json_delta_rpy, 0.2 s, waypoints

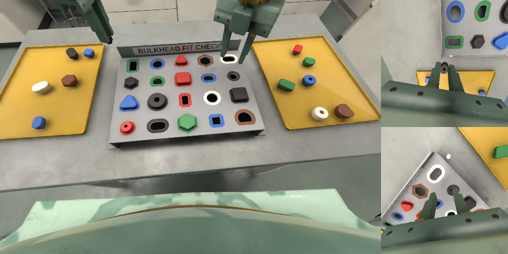R 499 -119 96, 0 1 -100, -50 -87 -1, 36. L 550 189 121, 0 1 -100, -98 19 0, 18. Base. Head -2 66. Camera 190 -2 357, 41 -2 -91, -4 -100 0

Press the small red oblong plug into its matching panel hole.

{"right": {"position": {"x": 16.3, "y": -36.5, "z": 0.4}, "rotation": {"roll": -0.5, "pitch": 0.1, "yaw": -0.5}}, "left": {"position": {"x": -11.3, "y": -51.6, "z": -0.6}, "rotation": {"roll": -0.2, "pitch": 0.1, "yaw": 0.0}, "grip": 0.00}}
